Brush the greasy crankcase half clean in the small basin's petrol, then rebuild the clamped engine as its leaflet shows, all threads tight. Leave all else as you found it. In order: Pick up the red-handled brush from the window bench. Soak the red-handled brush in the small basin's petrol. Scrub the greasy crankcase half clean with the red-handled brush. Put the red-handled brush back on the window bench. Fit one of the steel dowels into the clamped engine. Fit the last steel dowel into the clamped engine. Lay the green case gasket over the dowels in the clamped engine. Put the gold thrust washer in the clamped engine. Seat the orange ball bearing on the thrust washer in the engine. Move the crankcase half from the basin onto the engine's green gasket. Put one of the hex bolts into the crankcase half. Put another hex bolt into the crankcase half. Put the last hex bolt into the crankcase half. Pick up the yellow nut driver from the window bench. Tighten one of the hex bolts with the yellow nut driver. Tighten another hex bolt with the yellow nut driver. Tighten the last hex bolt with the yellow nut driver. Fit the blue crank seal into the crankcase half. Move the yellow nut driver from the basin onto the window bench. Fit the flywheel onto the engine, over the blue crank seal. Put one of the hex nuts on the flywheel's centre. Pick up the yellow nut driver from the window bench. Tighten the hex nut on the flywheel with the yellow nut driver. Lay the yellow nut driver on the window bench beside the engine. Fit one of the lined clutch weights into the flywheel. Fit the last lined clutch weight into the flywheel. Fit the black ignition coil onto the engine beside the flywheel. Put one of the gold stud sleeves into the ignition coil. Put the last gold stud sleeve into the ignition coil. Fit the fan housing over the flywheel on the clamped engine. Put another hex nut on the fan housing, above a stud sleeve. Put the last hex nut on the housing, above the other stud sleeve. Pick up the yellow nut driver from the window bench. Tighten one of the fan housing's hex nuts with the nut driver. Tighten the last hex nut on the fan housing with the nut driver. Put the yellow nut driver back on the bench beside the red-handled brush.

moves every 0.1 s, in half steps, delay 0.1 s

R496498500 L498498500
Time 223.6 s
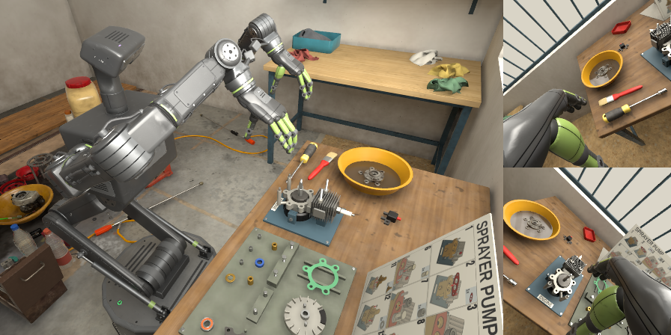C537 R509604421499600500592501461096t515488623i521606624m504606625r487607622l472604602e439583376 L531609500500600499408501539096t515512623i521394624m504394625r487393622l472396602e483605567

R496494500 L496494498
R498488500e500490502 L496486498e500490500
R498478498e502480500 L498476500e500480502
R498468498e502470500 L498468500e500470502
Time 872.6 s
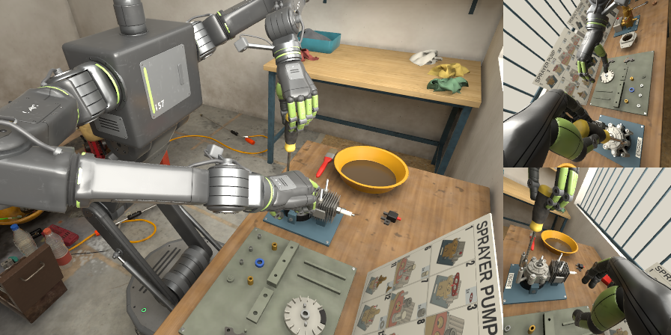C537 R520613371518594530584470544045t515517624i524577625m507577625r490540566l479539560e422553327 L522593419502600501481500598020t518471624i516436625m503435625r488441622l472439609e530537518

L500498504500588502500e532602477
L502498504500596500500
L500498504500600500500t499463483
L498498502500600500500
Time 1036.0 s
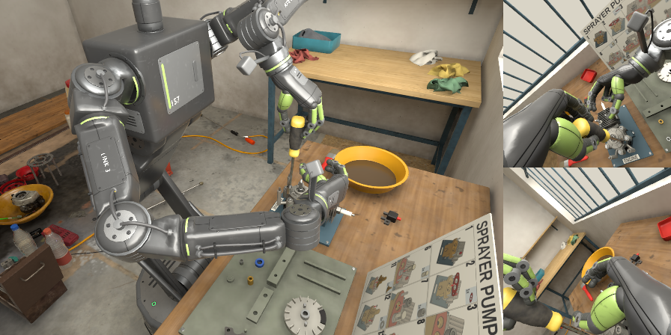C537 R537609399481512597598511518048t515515624i524579626m507578625r490540566l479539560e446603346 L524589405497600509408493539022t516472624i521435625m503434625r487439621l472438609e531527483

R467478487514486499500
R475482489510488499500
R483488494506492499500 Lt500481494i499511497m501508497
R490490499504496498500
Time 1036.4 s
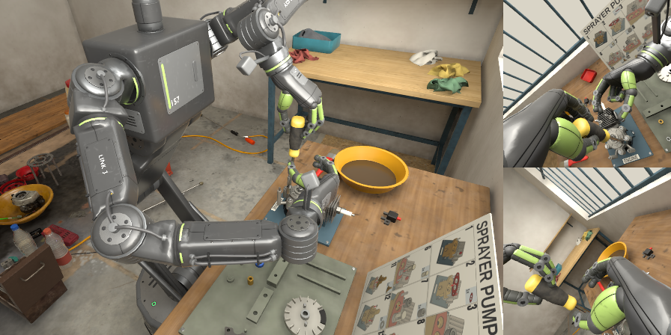C537 R530605396472504596596508528048t515515624i524579626m507578625r490540566l479539560e445604345 L524589405497600509408493539022t516472624i521435625m503434625r487439621l472438609e531527483

hold
R498498502
Lt501480494
Li499512496
Lt501479493
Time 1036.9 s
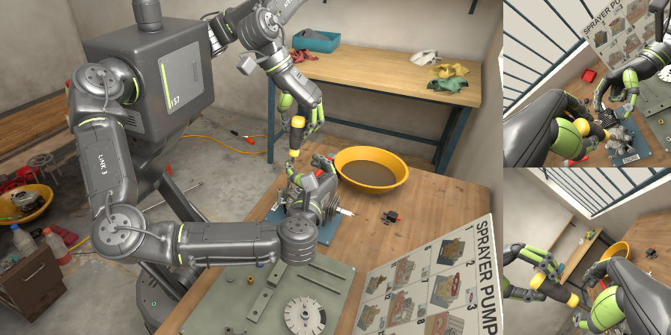C537 R529604395470502595595507530048t515515624i524579626m507578625r490540566l479539560e444604345 L524589405497600509408493539022t515472624i521435625m504434625r487439621l472438609e531527483

Rt500497501i499503501m499497499
Rt500490501i497512501m499483490
Rt500481500i495520500m499469471
Rt500478498i494521498m500473461
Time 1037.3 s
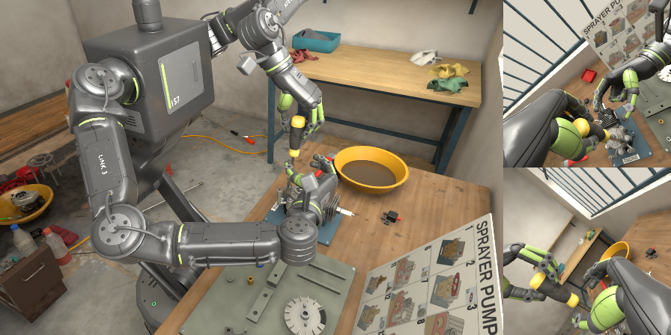C537 R529604395470502595595507530051t515511625i522584627m506571622r490540566l479539560e444604345 L524589405497600509408493539022t515472624i521435625m504434625r487439621l472438609e531527483

Rt500483498i494514497m501485464
Rm501496480
Rm500499492
Rm500500497
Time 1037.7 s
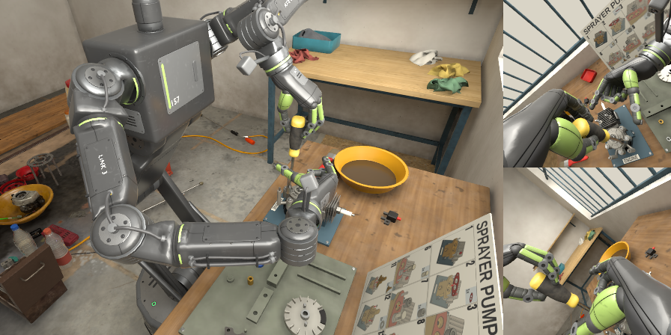C537 R529604395470502595595507530071t515488623i515605624m506544577r490540566l479539560e444604345 L524589405497600509408493539022t515472624i521435625m504434625r487439621l472438609e531527483

hold
Lt502479493
hold
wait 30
R485516490481496492500t500515501i500483501
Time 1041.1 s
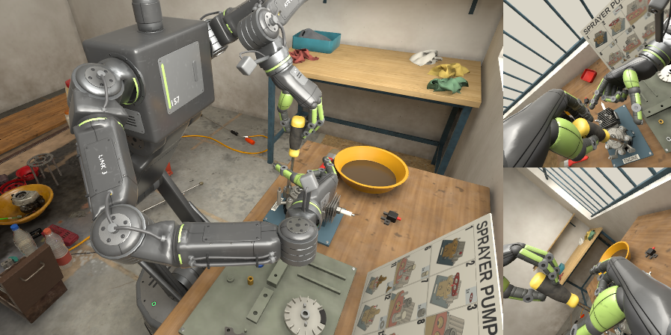C537 R529604395470502595595507530072t515488623i515606624m506544574r490540566l479539560e444604345 L524589405497600509408493539022t515472624i521435625m504434625r487439621l472438609e531527483

R470534475459492484500t500517499i500483499
R463544466448492477500t500514497i500486495
R458552463444490474500t500510491i501487483
R456554463441490472500t501511484i501489485
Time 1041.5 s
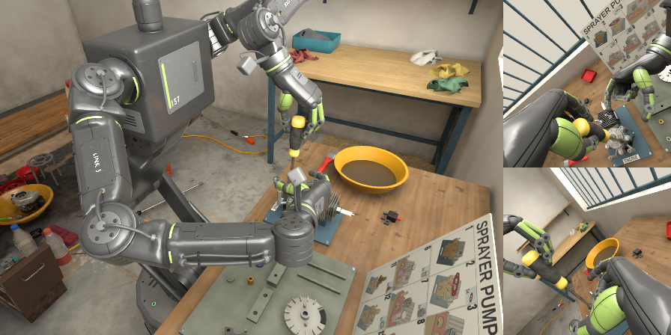C537 R524612390468529590595504532046t515505622i515588622m506544574r490540566l479539560e441601342 L524589405497600509408493539022t515472624i521435625m504434625r487439621l472438609e531527483

R457554465441488472500t501510486i501491490
R457556467443488470500t501511492i501497498 L500496504
R457558469443490468500t500503498i501495500
R458562474443490468500i500499500
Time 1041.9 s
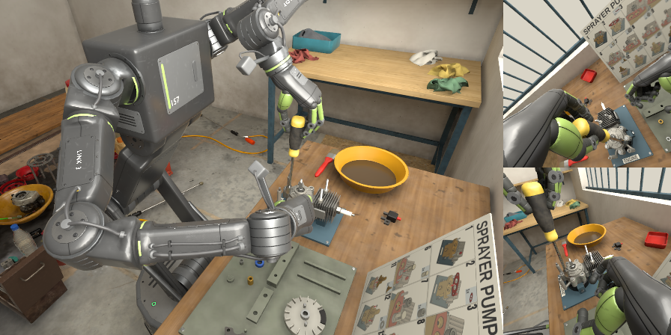C537 R515626381474572565592499538026t516518607i516574607m506544574r490540566l479539560e430596338 L524589405497600509408493539022t515472624i521435625m504434625r487439621l472438609e531527483

R460566476443490466500t500505499i501494498m500500498r500501499l500501498
R464572480443490466500t500501500i500498500m501500500r500501500l500501500
R469574487447490466500t500506498i501493498m500500498r500500499l500500499
R480566496460492474500t500499500i499501501m500500501r500500501l500500501
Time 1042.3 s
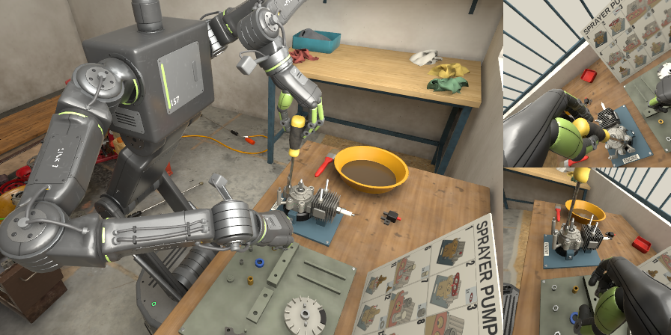C537 R507643373492596525589495546019t516522606i517570607m506544573r490541565l479539559e416593335 L524589405497600509408493539022t515472624i521435625m504434625r487439621l472438609e531527483

R492554501476494481500t500500501
R498532502487496491500t500499501i499504501l500500501
hold
hold
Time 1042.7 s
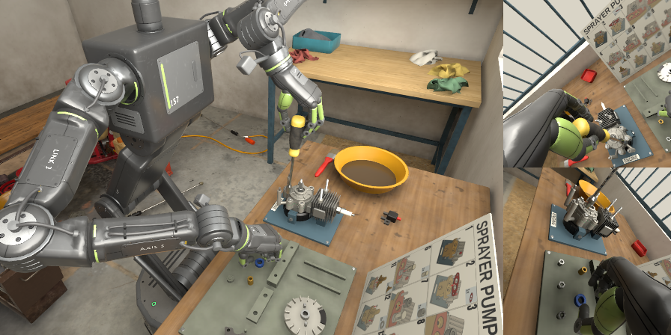C537 R505655371506600504585492551019t516523607i517570608m506543574r490541566l479539560e411595336 L524589405497600509408493539022t515472624i521435625m504434625r487439621l472438609e531527483

hold
R498510500500502500500
R498522498500504502500
R498524500
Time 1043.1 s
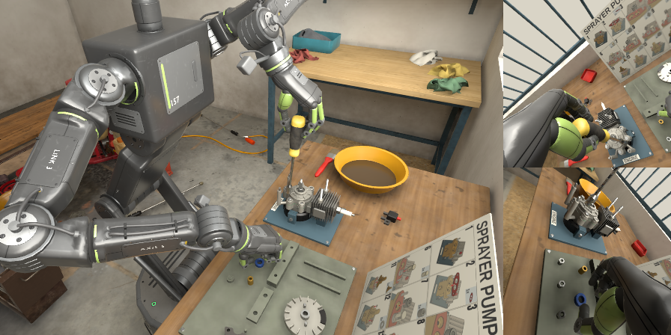C537 R505656371507600504586492551019t516523606i517571607m506544574r490541566l479539560e411595336 L524589405497600509408493539022t515472624i521435625m504434625r487439621l472438609e531527483

R500518502e506502501
R500510502
hold
hold
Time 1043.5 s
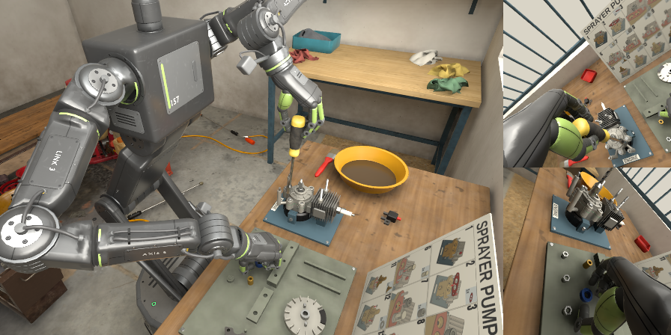C537 R505661370505600504586493550019t516523606i517571607m506544574r490541566l479539560e411596337 L524589405497600509408493539022t515472624i521435625m504434625r487439621l472438609e531527483

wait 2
Rt501505500i501495500
hold
Ri501495500
Ri500495500
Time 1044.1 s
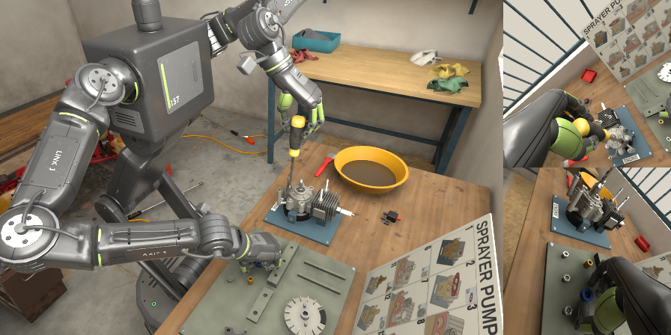C537 R505661370506600504586493550014t517527607i517568607m506544574r490541566l479539560e411596337 L524589405497600509408493539022t515472624i521435625m504434625r487439621l472438609e531527483

Rt500501500i500495500
Rt500502500i500495500
Rt500503500i500495500
Rt500499500i500499500
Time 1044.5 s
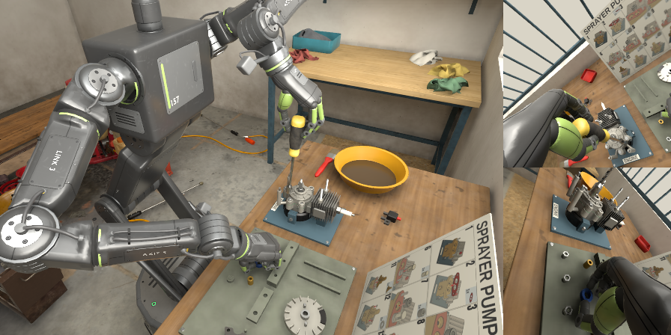C537 R505661370506600504586493550009t517529607i518562608m506543574r490541566l479539560e411596337 L524589405497600509408493539022t515472624i521435625m504434625r487439621l472438609e531527483

Rt500502498i500498498m500500499r500500499l500500499
Rt501504497i501496497m500500497r500500497l501500497
Rt501506497i501495497
Rm500500497r500500497l501500497
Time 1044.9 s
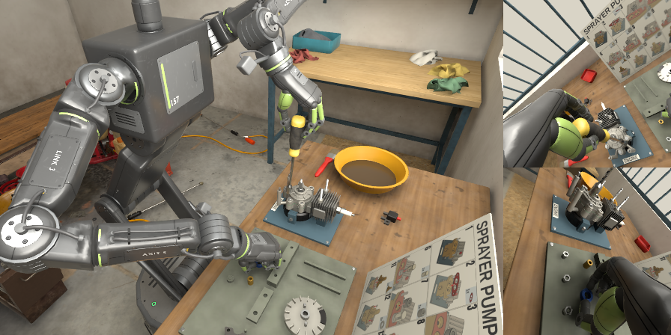C537 R505661370506600504586493550008t517530606i518562607m506544573r490541565l479539559e411596337 L524589405497600509408493539022t515472624i521435625m504434625r487439621l472438609e531527483

Rt500505498i501493497m500500497r500500497
Rm500500497l500500498
Rm500500497r500500497l500500498
R500496504
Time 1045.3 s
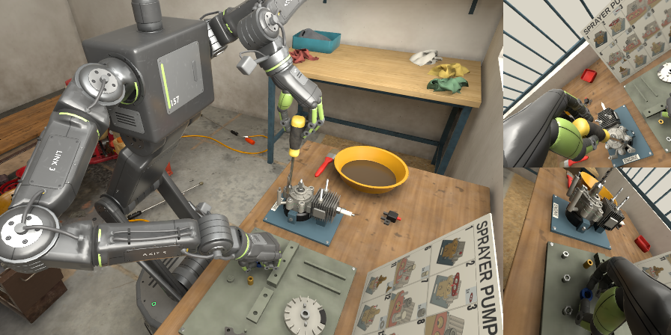C537 R505661370506600504586493550007t518531606i518562607m506544569r490540561l479539555e411596337 L524589405497600509408493539022t515472624i521435625m504434625r487439621l472438609e531527483

R500490504m500500497r500500497l500501498
R498482502
R498472500m500500497r499501498l500501498
R500470502
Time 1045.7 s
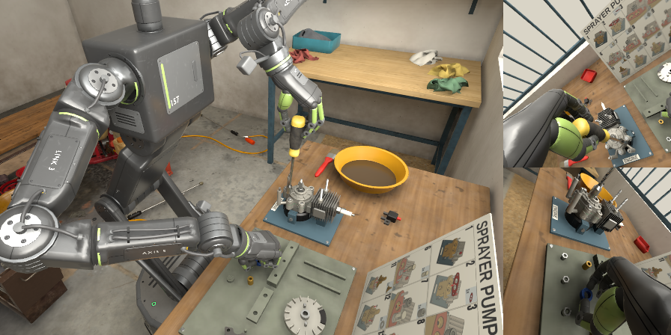C537 R505659371506600504586493550007t518531607i518562608m506544565r491540558l479540553e411596337 L524589405497600509408493539022t515472624i521435625m504434625r487439621l472438609e531527483

R500480502
Rm500501499r500501499l500501499
hold
hold
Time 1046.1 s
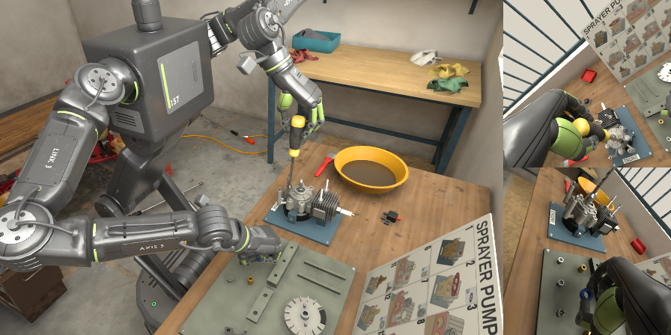C537 R505655370506600504586493550007t518531607i518562608m506544563r490542556l478541551e411594336 L524589405497600509408493539022t515472624i521435625m504434625r487439621l472438609e531527483

R513482526498496500500r500502499 L501470506500510498500
R531464549498492500500 L507442513498522498500e500480536
R543452567500490500500 L521440528496530500500e510486561
R548446577500488500500 L534452544496534500500t501478493i500513496m501509496
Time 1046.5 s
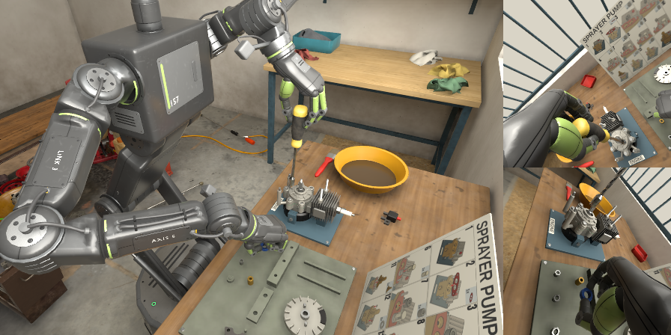C537 R509650377505600504584493553008t518531607i518562608m506545563r490543556l478542551e415595336 L526582407499600508413495549022t515472624i521435625m504434625r487439621l472438609e531525487

R552444580498486500500 L543472553498536500500t501476492i500515495m501510496
R552444578498486500500 L548490557498536500500
R551444576500488500500 L550506557496534502500i499514495
R550444578500488500500 L549512555496534502500
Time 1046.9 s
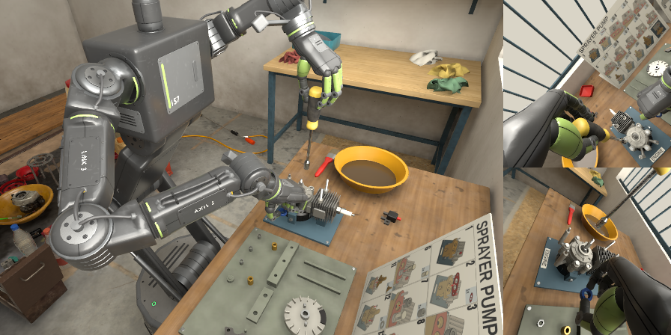C537 R521638395505600504578494562008t518531607i518562608m506545563r490543556l478542551e433599339 L536577418501600506429496570022t514471624i522436625m504434625r487439621l472438609e536528505

R550446580500488500500e595486530 L547518555498536500500e514546582
R548454577500488500500 L547522555498536500500t503475492e508546579
R540478564500490500500 L547524555496536500500e505552573
R527504547500492500500 L547524555496536502500e499552566
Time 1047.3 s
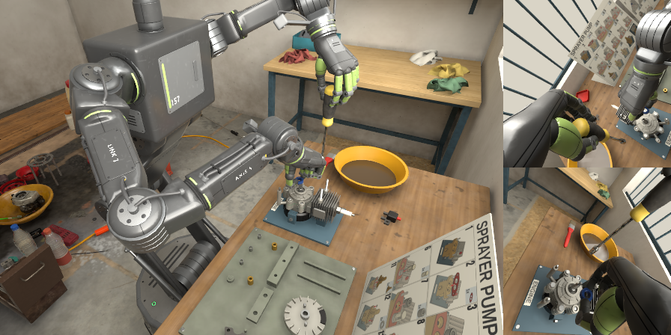C537 R532628411504600504572494569008t518531607i518562608m506545563r490543556l478542551e453596346 L547582430502600504451497587022t514471624i522436625m504434625r487439621l472438609e540539524

R514508524 L547524553498536502500
R501500506500498498500 L545522551498536500500
L545522551496536500500
L545524551498534502500
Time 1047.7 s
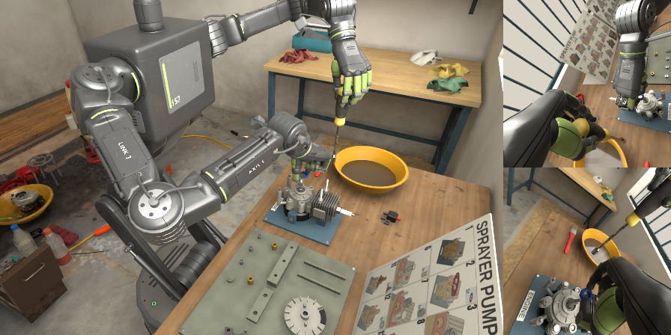C537 R535629416504600504570495571008t518531607i518562608m506545563r490543556l478542551e459597350 L559588442502600501476499597022t514471624i522436625m504434625r487439621l472438609e539550538

R498498498 L541520546498532502500
L534518538498528500500
L520510522500516500500
Lt504475491
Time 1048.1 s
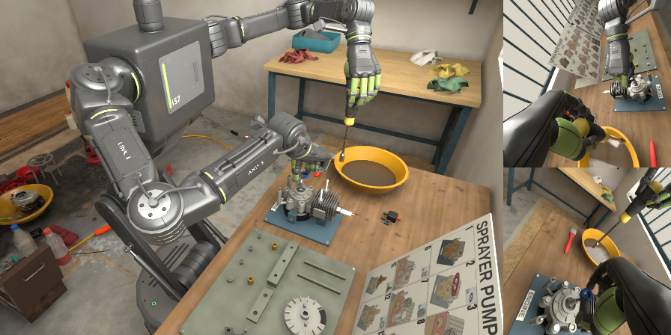C537 R535629416504600504570494571008t518531607i518562608m506545563r490543556l478542551e459597350 L568593452501600499498501600022t514471624i522436625m504434625r487439621l472438609e538557543

hold
L496496498500500498500
hold
hold
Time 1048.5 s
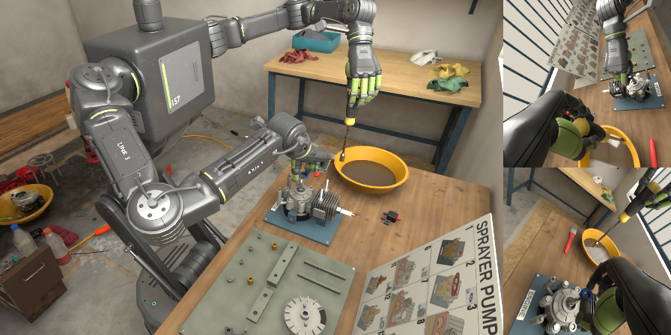C537 R535629416504600504570494571008t518531607i518562608m506545563r490543556l478542551e459597349 L568593452501600499499501600022t516471624i522436625m504434625r487439621l472438609e538558543

hold
L496496498
R496498498 L494496497
Rt498505497
hold
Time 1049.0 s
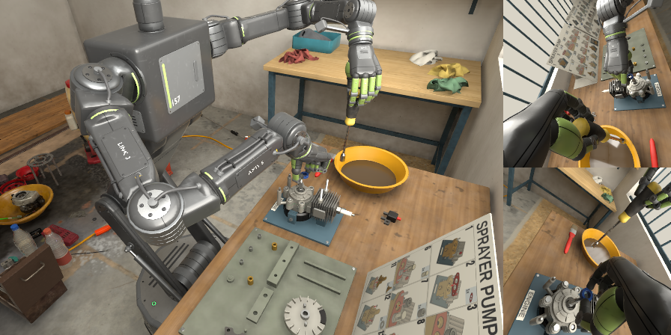C537 R535629416504600504570494571008t518531607i518562608m506545563r490543556l478542551e459597349 L568593452501600499499501600022t516471624i522436625m504434625r487439621l472438609e538558543

hold
R490504499502500502500
R484510496505500507500
R488518497
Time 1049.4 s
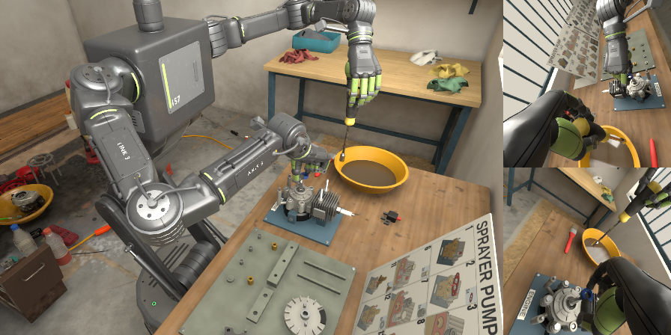C537 R534630416503600505570495571007t516531606i518562608m506545563r490543556l478542551e458597349 L568593452501600499499501600022t516471624i522436625m504434625r487439621l472438609e538558543

R494524499
R496530500
R498530500
R498520500
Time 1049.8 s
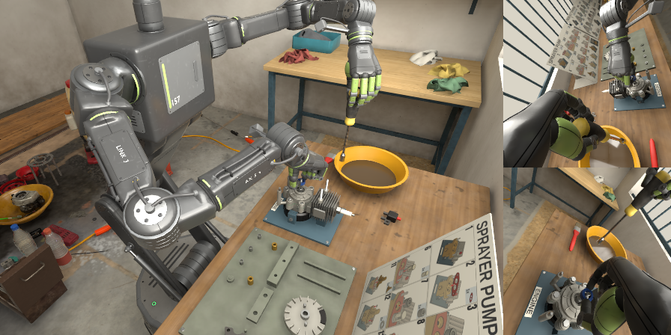C537 R533635415501600507570495571007t516531606i518562608m506545563r490543556l478542551e456600349 L568593452501600499499501600022t516471624i522436625m504434625r487439621l472438609e538558543

hold
Rt501504498
hold
R496498500498500500500
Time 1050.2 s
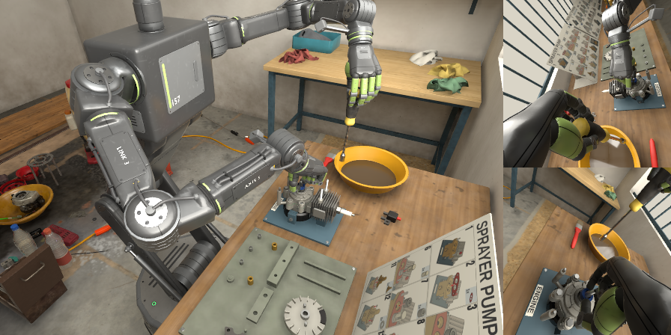C537 R533638415501600506570495571007t516531606i518562608m506545563r490543556l478542551e456601350 L568593452501600499499501600022t516471624i522436625m504434625r487439621l472438609e538558543

R498498500491500505500
R498498500487500511500
R498500500489500509500
R498502500
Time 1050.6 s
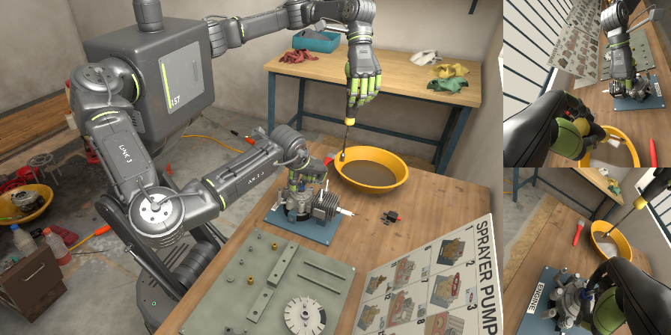C537 R533638415497600501570502571008t517531607i518562608m506545563r490543556l478542551e459600351 L568593452501600499499501600022t516471624i522436625m504434625r487439621l472438609e538558543

R498500500
R496500500
hold
R496500500
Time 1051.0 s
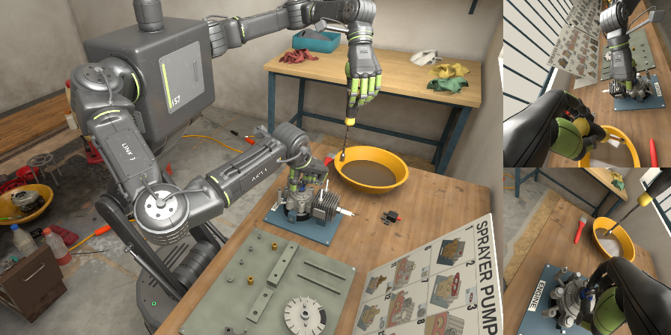C537 R533639416495600499570504571008t517531607i518562608m506545563r490543556l478542551e460600352 L568593452501600499499501600022t516471624i522436625m504434625r487439621l472438609e538558543

hold
R496502500
hold
hold
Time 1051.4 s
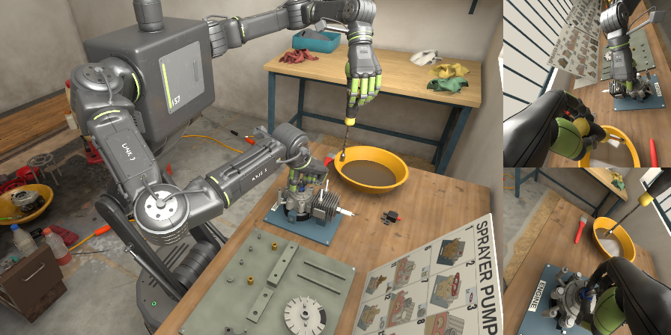C537 R533639416495600499570504571008t517531607i518562608m506545563r490543556l478542551e460600352 L568593452501600499499501600022t516471624i522436625m504434625r487439621l472438609e538558543

hold
R498500498
R498500496
hold
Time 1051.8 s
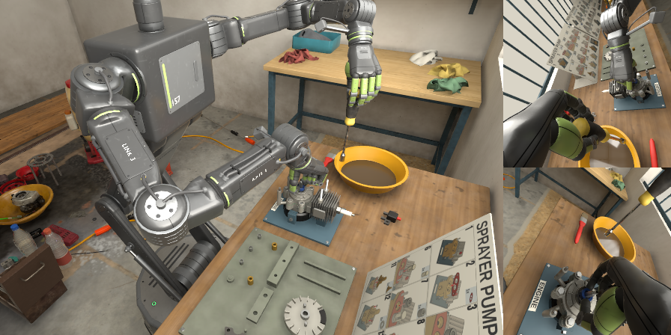C537 R533640415495600499570504571008t517531607i518562608m506545563r490543556l478542551e460600352 L568593452501600499499501600022t516471624i522436625m504434625r487439621l472438609e538558543

hold
hold
R498498496
hold
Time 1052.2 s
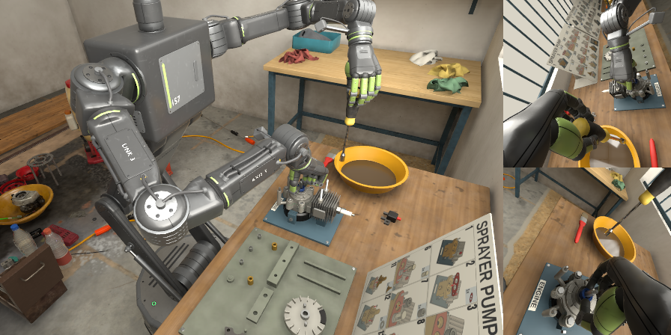C537 R533640415495600499570504571008t517531607i518562608m506545563r490543556l478542551e460600352 L568593452501600499499501600022t516471624i522436625m504434625r487439621l472438609e538558543

R498500498
hold
R496500498
R496500498
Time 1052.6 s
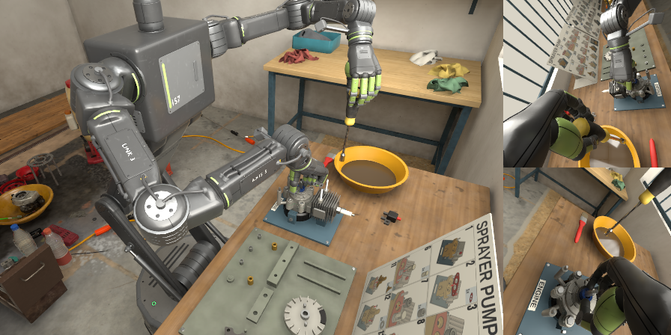C537 R533640415495600499570504571008t518531607i518562608m506545563r490543556l478542551e460600352 L568593452501600499499501600022t516471624i522436625m504434625r487439621l472438609e538558543

hold
R498502498
hold
hold
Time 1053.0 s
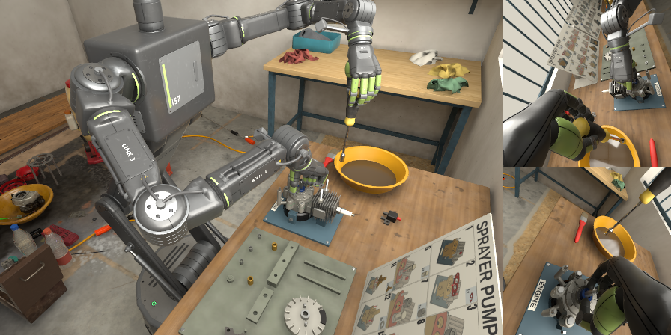C537 R533640415495600499570504571008t518531607i518562607m506545563r490543556l478542551e460600352 L568593452501600499499501600022t516471624i522436625m504434625r487439621l472438609e538558543

R496498498496500498500
R496496500492500495500
R496494500491500493500
R496494500491500493500
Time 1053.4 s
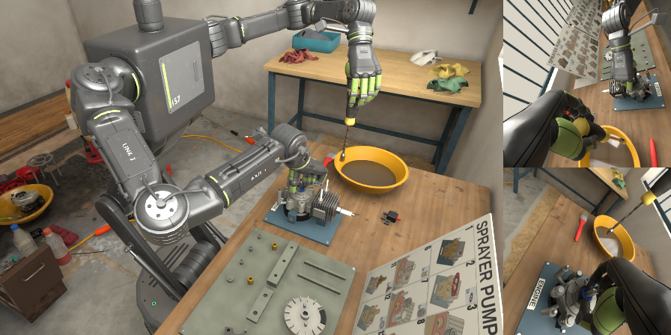C537 R533640415497600496570505571008t518531607i518562608m506545563r490543556l478542551e460600352 L568593452501600499499501600022t516471624i522436625m504434625r487439621l472438609e538558543

R496494500490500495500
R498494500490500495500
R498494500491500493500
R496496500491500493500
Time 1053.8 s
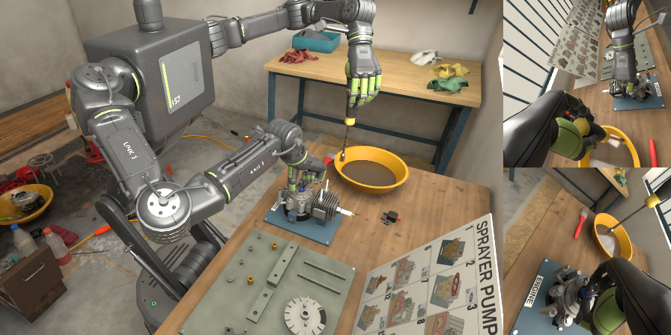C537 R533640415502599488571507570008t518531607i518562608m506545563r490543556l478542551e461599352 L568593452501600499499501600022t516471624i522436625m504434625r487439621l472438609e538558543

R496498500
hold
Ri501494498
Rt498503498i501495498
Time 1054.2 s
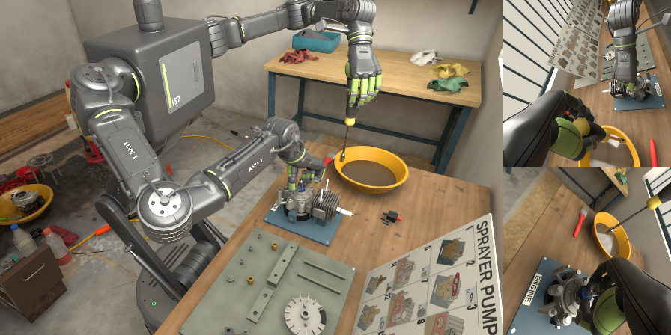C537 R533639415504599485571508570008t518531607i518562608m506545563r490543556l478542551e461599352 L568593452501600499499501600022t516471624i522436625m504434625r487439621l472438609e538558543

Ri501494498
R496500500t499504498i501493497
R496502500t500504497
hold
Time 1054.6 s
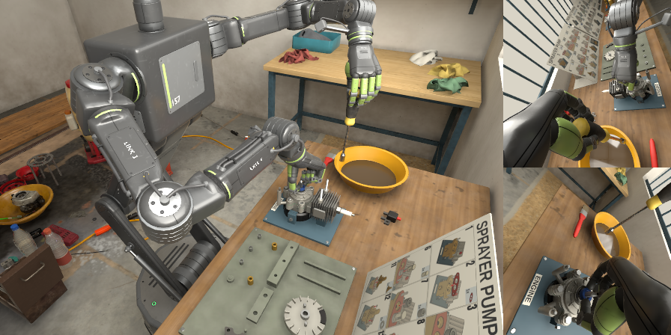C537 R533639415504599485571508570007t517531607i518562608m506545562r490543556l478542551e461599352 L568593452501600499499501600022t516471624i522436625m504434625r487439621l472438609e538558543

R494504499
hold
R494506499
hold
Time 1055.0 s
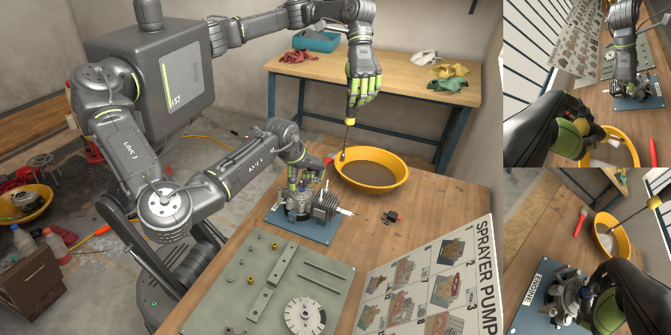C537 R533640415504599485571508570008t517531606i518562608m506545562r490543556l478542551e461599352 L568593452501600499499501600022t516471624i522436625m504434625r487439621l472438609e538558543

R494506499
hold
hold
R494502499
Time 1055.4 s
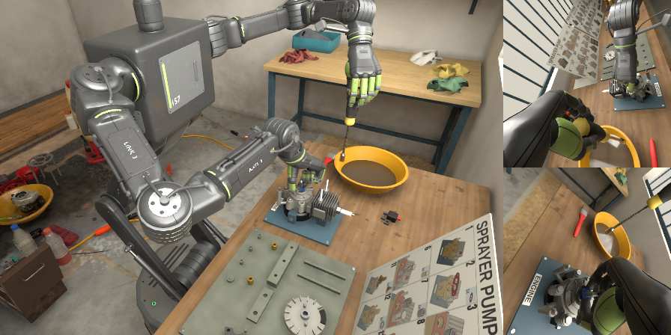C537 R533640415504599485571508570008t517531606i518562608m506545561r490543556l478542551e461599352 L568593452501600499499501600022t516471624i522436625m504434625r487439621l472438609e538558543

R494500499
R494500499504500502500
R494498499511500507500
R494498497513500507500
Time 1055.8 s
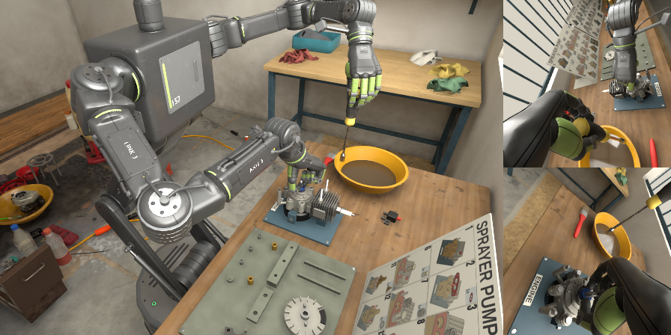C537 R533639415502599487571508570008t517531606i518562608m506545562r490543556l478542551e461599352 L568593452501600499499501600022t516471624i522436625m504434625r487439621l472438609e538558543

R496498498513500507500
hold
R496498500
hold
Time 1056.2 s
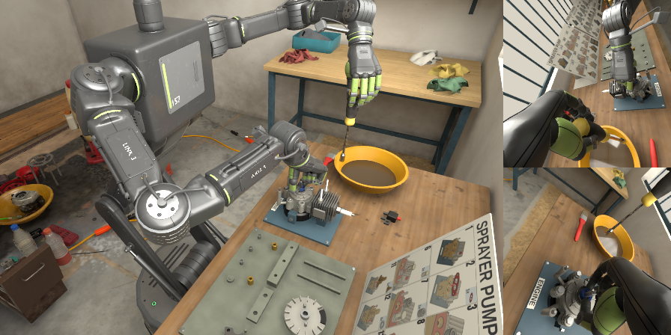C537 R533639415497600494570506571007t517531606i518562608m506545563r490543556l478542551e460599352 L568593452501600499499501600022t516471624i522436625m504434625r487439621l472438609e538558543

hold
R496498500504500498500
R496498498506500497500
R496498498505500494500
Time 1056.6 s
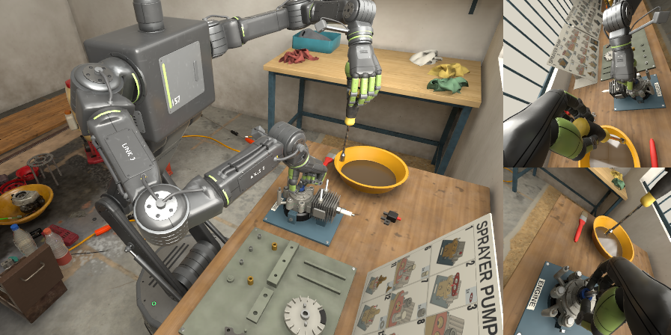C537 R533639415498600496570504571007t517531606i518562608m506545563r490543556l478542551e460600351 L568593452501600499499501600022t516471624i522436625m504434625r487439621l472438609e538558543

R498498500505500494500
R498500500506500497500
R496498498506500497500
hold
